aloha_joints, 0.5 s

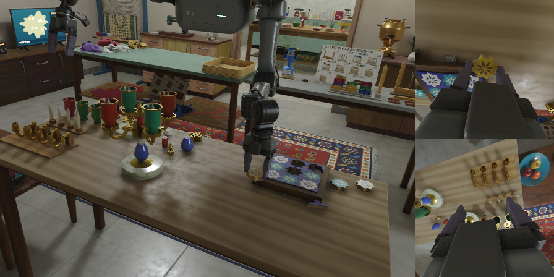R joints 109 92 -102 121 -82 -7 130, 404 -473 357, 31 -3 -95, -19 -98 -3, 94. L joints 10 5 2 86 38 -97 -54, 476 335 71, 0 0 -100, -24 -97 0, 57. Torso joints 515. Base. Camera 1406 461 605, -86 -28 -42, -33 94 6
[0.181, 0.080, 0.027, 1.493, 0.661, -1.699, -0.938, 0.60, 1.899, 1.599, -1.774, 2.118, -1.426, -0.125, 2.274, 1.00, 0.515, 0.000, 0.000, 0.000]

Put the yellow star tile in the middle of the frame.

[-0.039, 0.081, 0.295, 1.719, 0.564, -1.731, -1.327, 0.55, 1.899, 1.598, -1.774, 2.117, -1.426, -0.126, 2.274, 1.00, 0.515, 0.000, 0.000, 0.000]
